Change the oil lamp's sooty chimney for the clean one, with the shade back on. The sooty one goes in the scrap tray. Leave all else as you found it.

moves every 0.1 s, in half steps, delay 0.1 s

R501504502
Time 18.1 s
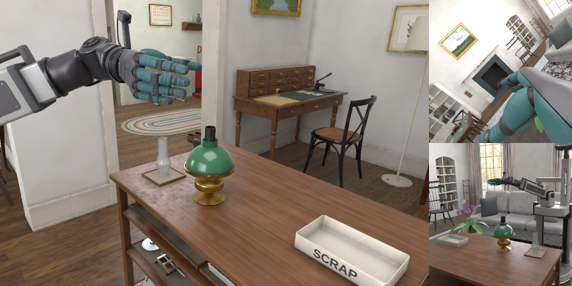C520 R487514382599508490490500400093t515490622i521603619m504605623r487605619l472601598e417525411

hold
Ri501500500r500493502l500498501
Ri502500500m501500500r500464501l501481507
Rm502500500r501442485l504457503
Ri502500500m502500500r503438464l509439482
Rr504460461l509450468
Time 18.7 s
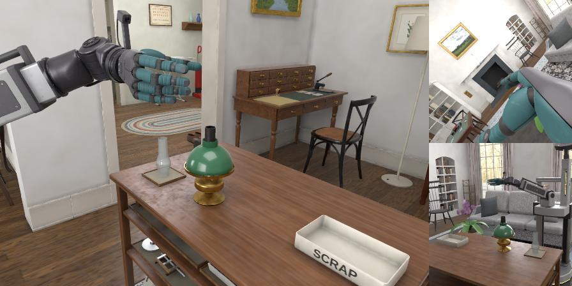C520 R487514382599508490490500400093t515490622i523603619m505605623r487560616l474572605e417525411

Rr503482471l507473470
Rr501495487l503492483
hold
B504497500
Rr500500498l501500498 B514488500
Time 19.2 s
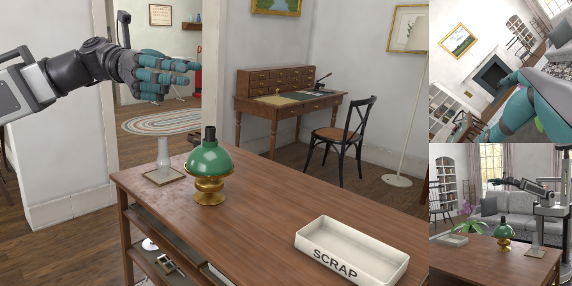C520 R487514382599508490490500400093t515490622i524603619m506605623r491531580l481533572e418525411

Rl501500499 B526479500
R514508498 B534472499
B535471499
B531474500
B521482500
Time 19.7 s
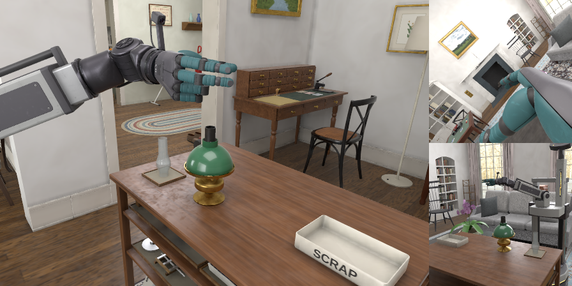C520 R508515381599508490490500400093t515490622i524603619m506605623r491532579l482532571e439525410

hold
hold
hold
hold
hold
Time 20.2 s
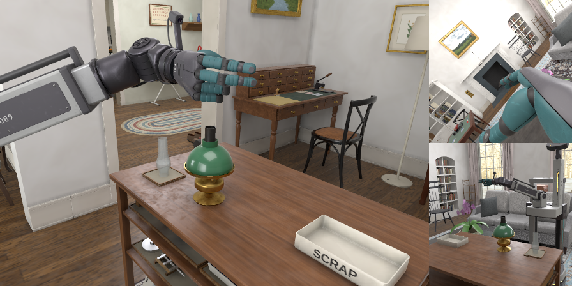C520 R512514381599508490490500400093t515490622i524603619m506605623r491532579l482532571e442525410

hold
hold
R501504504
R503510519500496503500t500504500i500497501m500496500
R504518536499494506500t500507500i500494502m500493500
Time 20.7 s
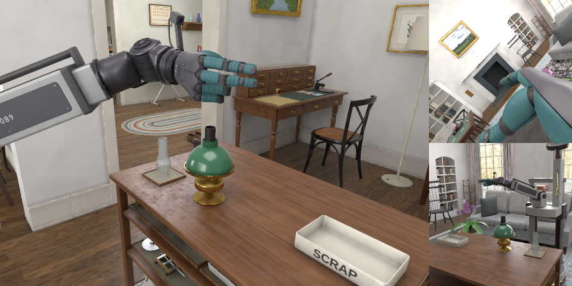C520 R512515382599509491491500400093t515491622i524603619m506604623r491532579l482532571e442525411

R504530561501490510500t500510500i500491503m500490500
R503538581499484514500t500504501i500499500m500498500l501500500
R499542592500482516500t500515501i499494501m500492500r500499496l501499497
R496544595500482516500t500501500i500499500m500498500r500500499l501500500
R496544595498482517500t500501500m500498500
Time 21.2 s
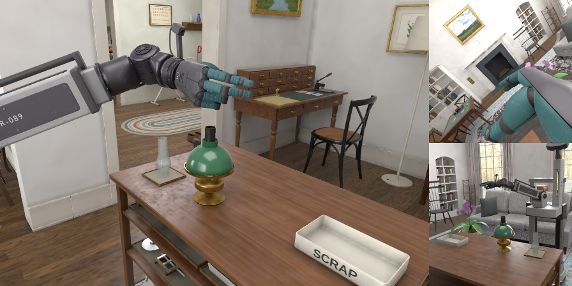C520 R511524404598520504504499400074t515505623i524594622m506594623r491531577l482532569e438529423

R493544594498480517500t500496499i500499500m501500500l500501502
R490544594498480517500
R487544594496480517500m500499500
R486542592496480517500
R483544592497480515500
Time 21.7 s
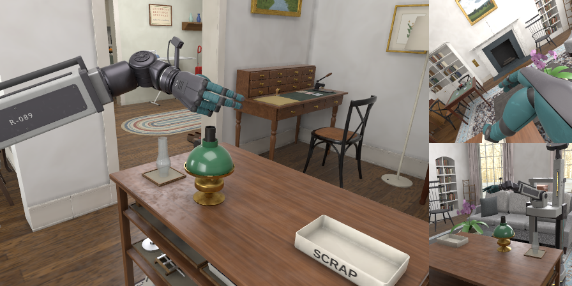C520 R507536430592535519521498402077t515501622i524593622m506594623r491532578l481532571e433532437

R480544592497480515500
R477542592496480517500
R475542589494478515500
R472542588494478515500
R469542588494480515500
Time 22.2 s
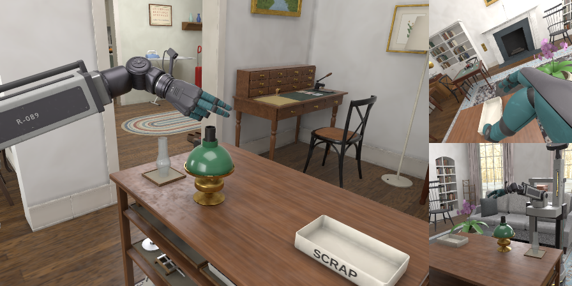C520 R500548455581548533539497408077t515501622i524593622m506594623r491532578l481532571e427536450

R468542589494480515500
R465544586494478515500
R464544585494478515500
R461542584493478516500
R458542584493478516500
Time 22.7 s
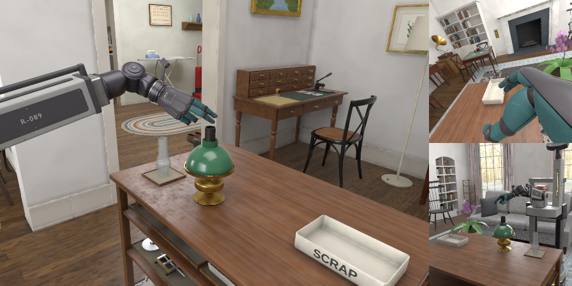C520 R488559480567560544556498417077t515501622i524593622m506594623r491532578l481532571e420540463

R456542578493478514500
R458538571493480514500
R466530557493484511500
R480522538496488508500
R491512518
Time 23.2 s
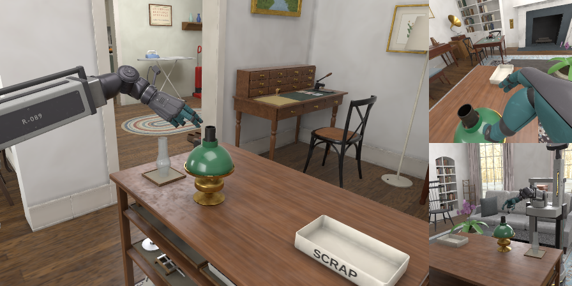C520 R477568497553569549568500427077t515501622i524593622m506594623r491532578l481532571e415543472

R498506504
R502504499500498500500
hold
hold
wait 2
R504504499
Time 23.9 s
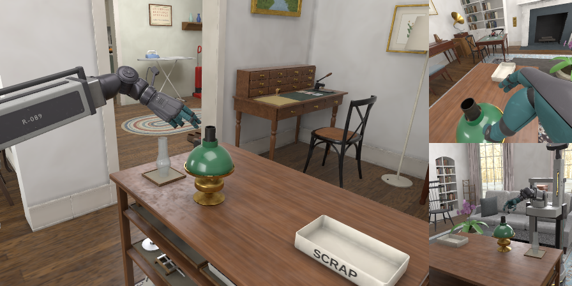C520 R477568498552570550570500428077t515501622i524593622m506594623r491532578l481532571e414543472

R507506499
hold
hold
hold
R512514505500496500500
R525530511500492500500
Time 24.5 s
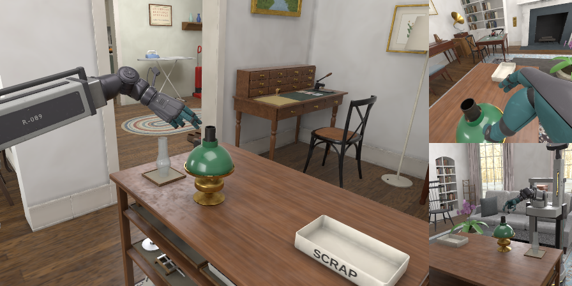C520 R478569498551570550570500428077t515501622i524593622m506594623r491532578l481532571e415544472

R539548519500486500500
R549560527500480500500
R555568535500482500500
R550568539501486502500
R542560538
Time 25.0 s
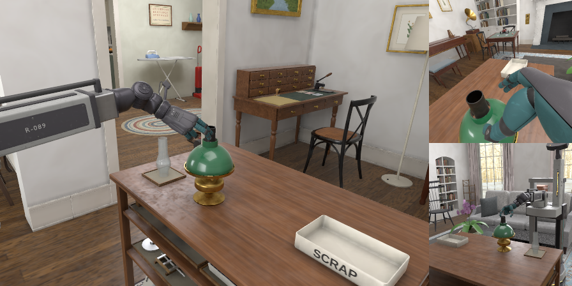C520 R489583506544570557579500439077t515501622i524593622m506594623r491532578l481532571e428556475

R530546533500498500500
R519534526
R513524515
R508512506
hold
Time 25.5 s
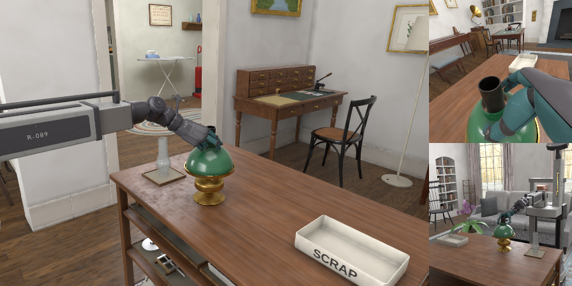C520 R495593513543570558580500441077t515501622i524593622m506594623r491532578l481532571e432562481

Rt500501500i500490501m500499500
R502504499t500505500i500487501m500495500
Rt500508500i500485501m500492500
Rt500511500i500487501m500489500
Rt500510500i500492500m500489500
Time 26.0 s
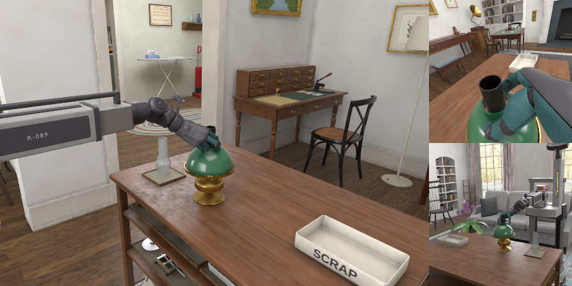C520 R495593513543570558580500441062t515507622i524580623m506588623r491532578l481532571e432562480

Rt500508500i500501500m500488500
Rt500495500i500506500m500488500
Rt500497500i500500499m500490500
Rt501509499i499491499m499495498r500499498l501500499
Rt501522497i499484499m499491497r500499496l502499496
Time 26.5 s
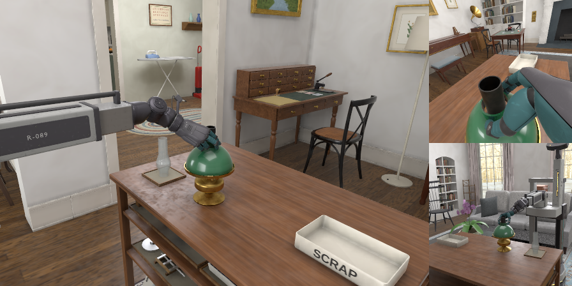C520 R495593512543570557580499440058t515507622i524580623m507580624r491532578l481532571e432562480

Rt502530494i499482498m499486496
Rm499485496r500499496l502499496
Rt502528494i498480497m498485497r500499496l502499496
Rr500499496l501499496
Rt502528493r500499496l501499496
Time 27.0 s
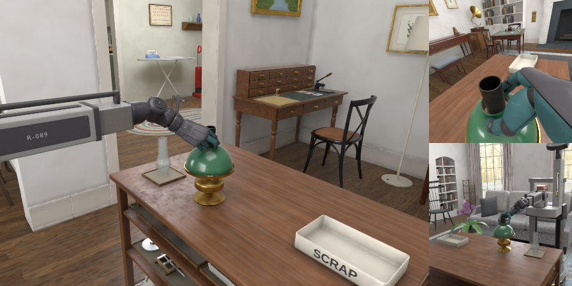C520 R495593513543570557580499441051t515512623i524577623m508578623r492530573l483531564e432562480

Rr500499496l501500496
hold
R501504502t503528493r500499496l501500497
R501488502
R503466500r500500496l500500498
R503436500
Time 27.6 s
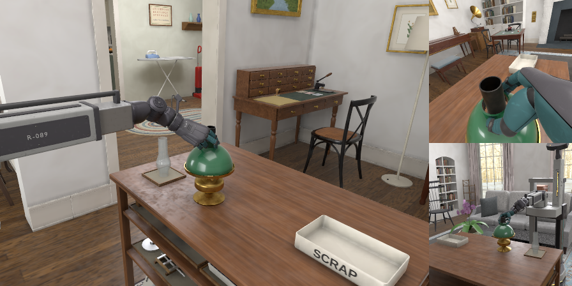C520 R495590513543570557580500441050t514512623i523578623m507578623r492528568l484530558e432559481

R502412499m499487497r500500496l500501499
R502396499
R502390499
R502394499
R503398500
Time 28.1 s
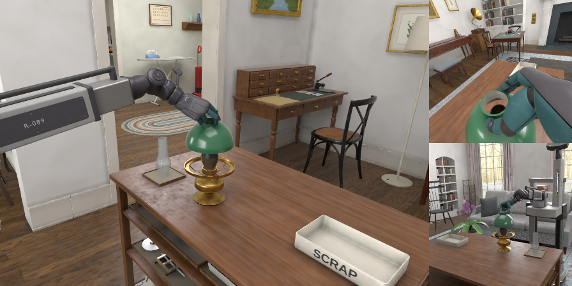C520 R495564513542570557580500440050t514512623i523578623m507578623r492528565l483531556e433536481

R503420500
R503448500
R502474499
R502492499
hold
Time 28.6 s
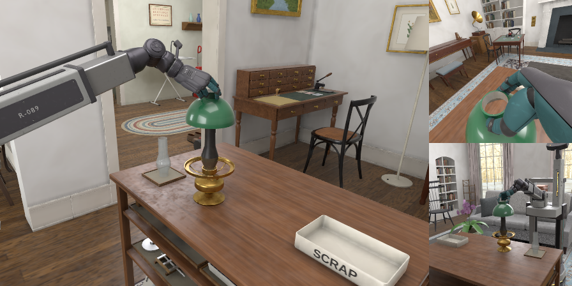C520 R495548513543570557580500440050t514512623i523578623m507578623r492528565l483531556e433525481

hold
R515498487
R531492472
R550488453500504500500
R564492439500506500500
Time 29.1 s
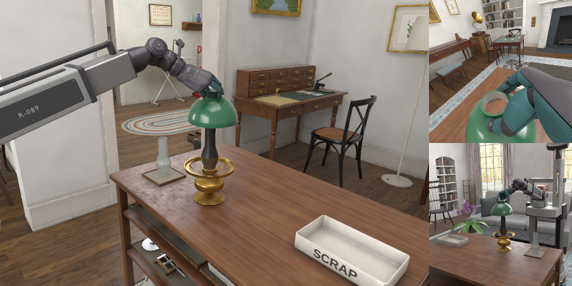C520 R499546509543570557580500440050t515512623i523577623m507577623r492528565l483531556e438523477

R571502433500506500500
R573514431500508500500
R570532434500510500500
R568548438500510500500
R560562444499510498500
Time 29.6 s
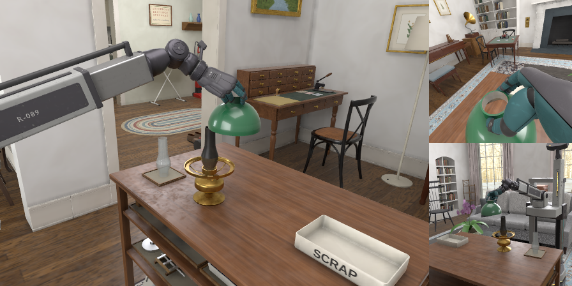C520 R519550491547570554576500435050t515512623i523578623m507577623r492528565l483531556e455528466

R554572450499510498500
R544582459500510500500m499488498
R536590462500510500500
R530596470499510498500
R528600474499510498500
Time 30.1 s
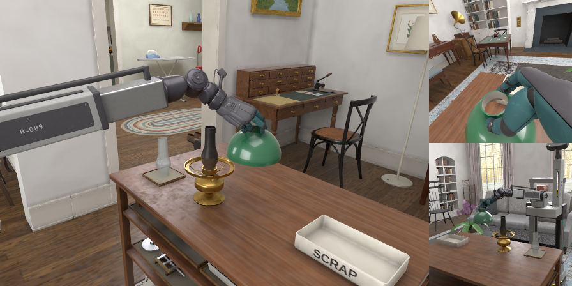C520 R532572479551570550570499428050t515512623i523578623m507577623r492528565l483531556e464547460

R520600481498508501500
R516602484498506501500
R513602487500506500500
R509602490500508500500
R506604492
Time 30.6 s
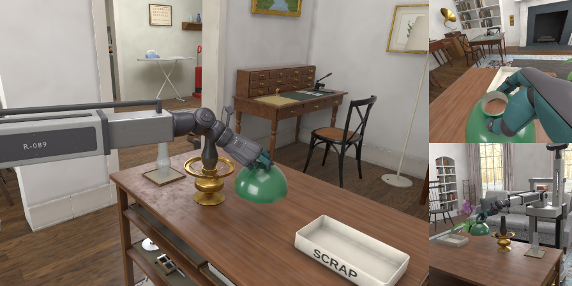C520 R537600474555570546565499424050t515512623i523578623m507577623r492528565l483531556e468571459

R503600495498506501500
R502588496
R500568497500504500500
R499548498
R500530500t502521496i499485498m500491498
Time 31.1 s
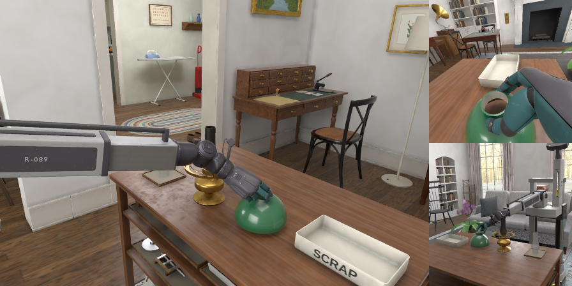C520 R538623473557570543562499421050t514512623i523578623m506577623r492528565l483531556e469589460

R500516500t501507499i500495499m500497499r500500499
Rt500499500i500501500m499500500r500500499
Rm499501500r499500500
Rt499499500i499500500r499500500
Ri499500500m499501500r500500499
Rt499497500i500503500m499503500r500500499
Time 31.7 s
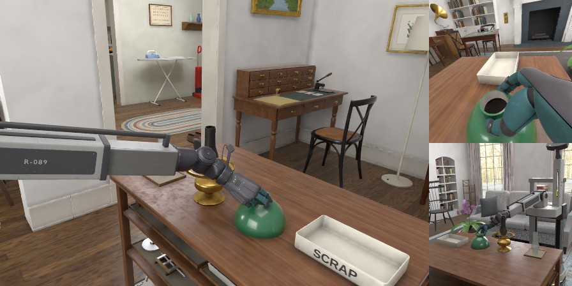C520 R538625473557570543561498421055t515510623i523580623m507580623r492528565l483531556e469590460

Rt500495499i500508500m499508500r500500503l500499504
Rt500492499i501510500m499512500r500501506l500500505
Rt500495499i501508499m500511499l499501509
Rt500499500m500505500l500501506
Rr500501503l500500506
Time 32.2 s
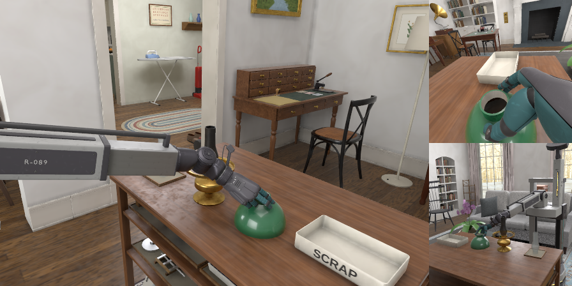C520 R538625473557570543561499421073t515503622i524590623m506592623r492529572l482531564e469590460

Rm500498500r500501503l500500505
Rr499501503
Rr499501503
Rr499501503l500501502
Rl500501502
hold
Rl500501502
hold
R498504501
hold
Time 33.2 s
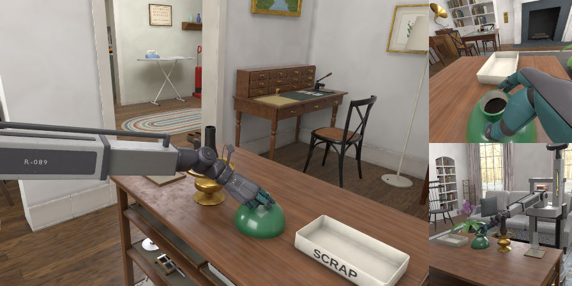C520 R538625473557570543561499421071t515504622i524591623m506590623r491532578l481532570e469590460

hold
hold
R497482497
R491460495
R472442500500496500500
R453428513500492500500t500502500i500499500m500498500
